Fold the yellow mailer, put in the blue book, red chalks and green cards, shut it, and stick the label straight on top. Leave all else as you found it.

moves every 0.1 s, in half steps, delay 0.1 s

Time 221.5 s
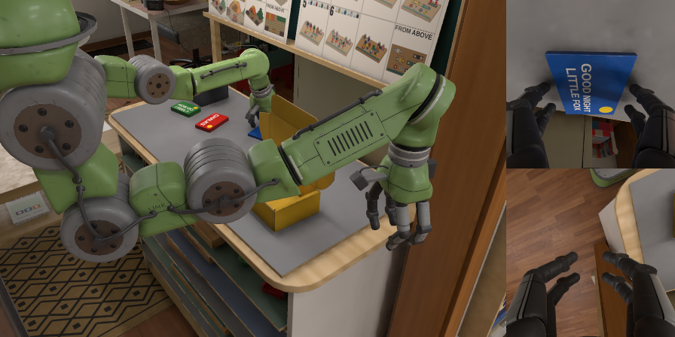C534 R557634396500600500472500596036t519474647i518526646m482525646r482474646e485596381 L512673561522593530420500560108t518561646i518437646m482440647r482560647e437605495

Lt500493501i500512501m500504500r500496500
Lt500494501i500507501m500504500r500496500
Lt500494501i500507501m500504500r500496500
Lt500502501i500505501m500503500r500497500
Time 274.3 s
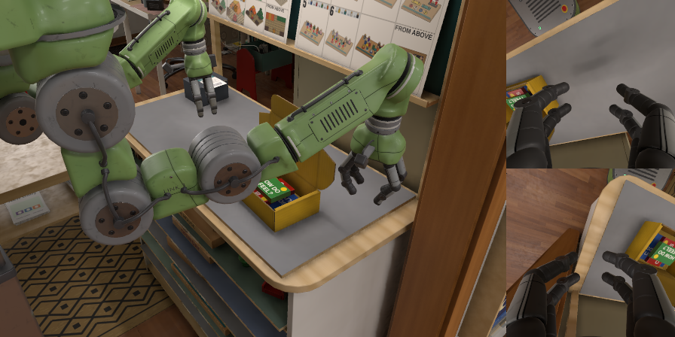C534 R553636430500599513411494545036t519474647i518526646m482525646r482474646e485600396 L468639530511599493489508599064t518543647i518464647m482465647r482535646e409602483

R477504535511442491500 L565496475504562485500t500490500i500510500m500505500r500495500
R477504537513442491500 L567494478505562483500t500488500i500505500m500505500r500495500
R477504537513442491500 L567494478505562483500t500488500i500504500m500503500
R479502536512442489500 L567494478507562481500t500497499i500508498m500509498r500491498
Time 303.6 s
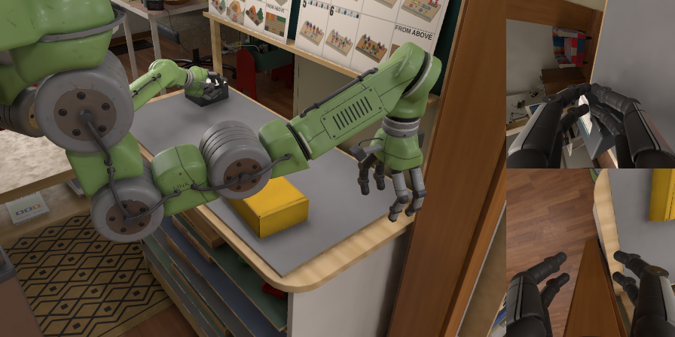C534 R560635418500600500462500593069t518457647i518542647m482543647r482457647e490596395 L466656603552551569469586459000t518506647i518494647m482491646r482505647e398624492

L493458510483500514500
L492452512481500515500
L490448512482500513500t500497498
L491446510484500512500
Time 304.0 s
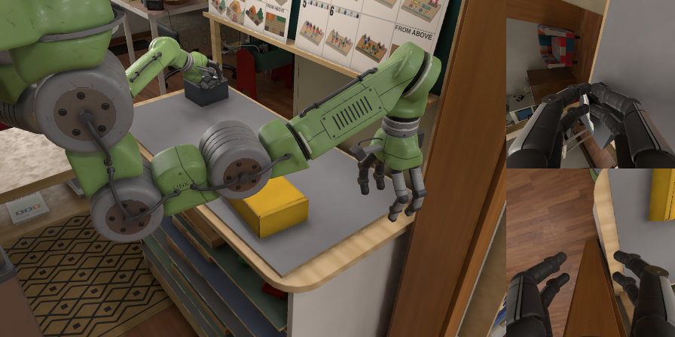C534 R560634418500600500462500593069t518457647i518542647m482543647r482457647e490596395 L464648605546564561462577449000t518506646i518494647m482491646r482505646e401616499

L493442508489500509500
L494444507492500506500t500497499
L495456503494500505500i500504498
L498470501497500503500
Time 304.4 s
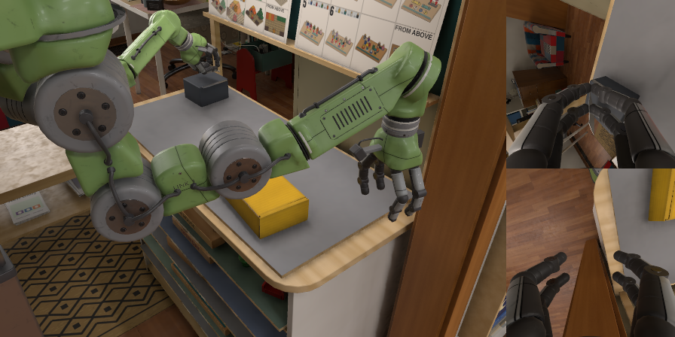C534 R560635418500600500462500593069t518457647i518542647m482543647r482457647e490596395 L463637607542571556458571443000t518507646i518494647m482491646r482505646e403608504

L498488499498500501500
hold
hold
Lt500498498
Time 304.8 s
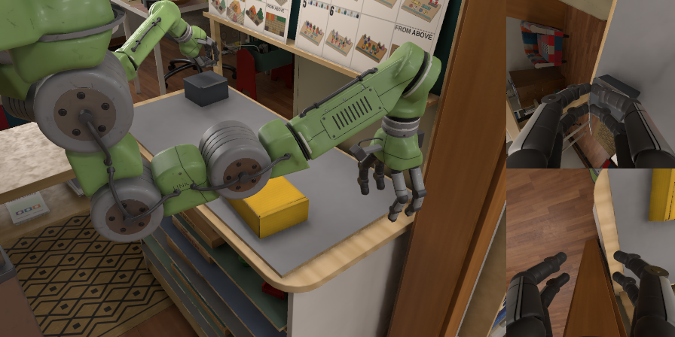C534 R560635418500600500462500593069t518457647i518542647m482543647r482457647e490596395 L463635607542572555457569442000t518506646i518494647m482491646r482505646e403607504

hold
L499498496500502500500t500498499
L502496478499506504500
L506496458498514508500
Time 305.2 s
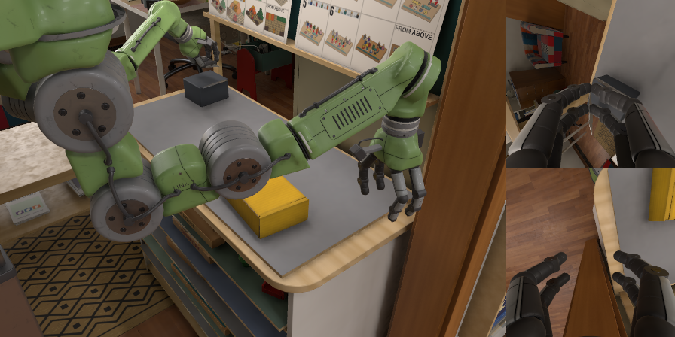C534 R560635418500600500462500593069t518457647i518542647m482543647r482457647e490596395 L463635605542573554455569443000t518507646i518494646m482491646r482505646e403607504

L509498432497522512500
L510498413496530513500
L513498404494534513500
L515498404494536513500
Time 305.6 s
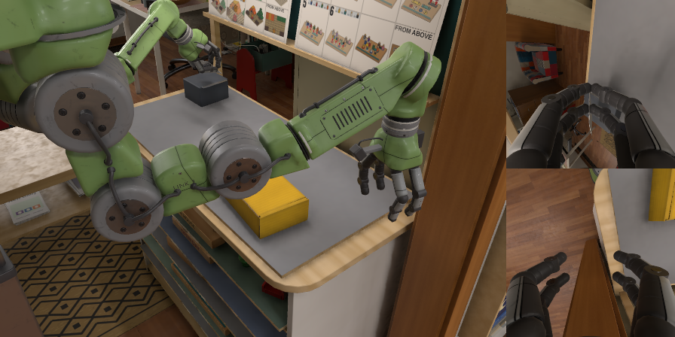C534 R560635418500600500462500593069t518457647i518542647m482543647r482457647e490596395 L466635589545578544439563452000t518507646i518494646m482491646r482505646e402609496

L513498404494536513500
L513498404495538511500
L514498402493538508500
L516498403493538508500
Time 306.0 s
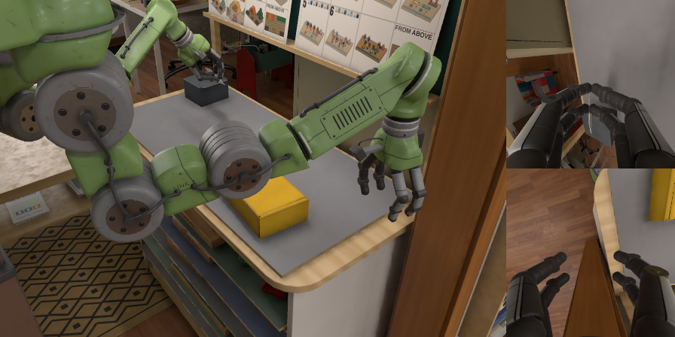C534 R560635418500600500462500593069t518457647i518542647m482543647r482457647e490596396 L469635569548582530424556468000t518507646i518494646m482491646r482505646e400610489

L514500402496538507500
L513500404496538505500
L513500404495538503500
L515498404495540503500
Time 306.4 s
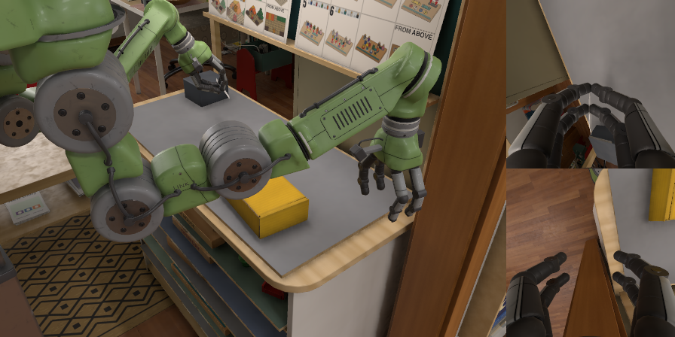C534 R560635418500600500462500593069t518457647i518542647m482543647r482457647e490596396 L473635548551585515416553488000t518507646i518494646m482491646r482505646e399611481

L513498404496540501500
L513500404496538499500
L514500402495538496500
L514500402495538494500
